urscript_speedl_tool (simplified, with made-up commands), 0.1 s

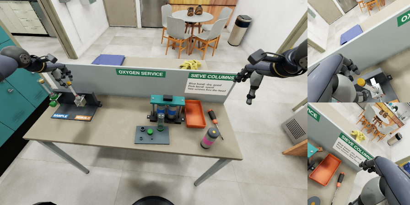R 325 315 350, 0 100 0, 8 0 100, 96, tips 15 -12 123, 21 106 124, 4 106 125, -13 107 122, -28 104 102. L -438 414 517, 11 99 0, 0 0 -100, 25, tips 15 -19 124, 15 -75 125, 6 -43 74, -10 -40 65, -22 -39 58. Base. Camera 1517, 0 74 67, 100 0 0

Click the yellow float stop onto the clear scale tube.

right: speedl(in_tool([0.000, 0.000, 0.000, 0.00, 0.00, 0.00]), a=5)
right: rq_move(0)
right: set_thumb([0.000, 0.000, 0.000])
right: set_index([0.000, 0.000, 0.000])
right: set_middle([0.000, 0.000, 0.000])
right: set_ring([0.000, 0.000, 0.000])
right: set_little([0.000, 0.000, 0.000])
left: speedl(in_tool([0.005, 0.010, -0.053, 0.00, 0.00, 0.00]), a=5)
left: rq_move(189)
left: set_thumb([0.000, 0.000, 0.000])
left: set_index([0.000, 0.000, 0.000])
left: set_middle([0.000, 0.000, 0.000])
left: set_ring([0.000, 0.000, 0.000])
left: set_little([0.000, 0.000, 0.000])
set_base([0.000, 0.000, 0.00])
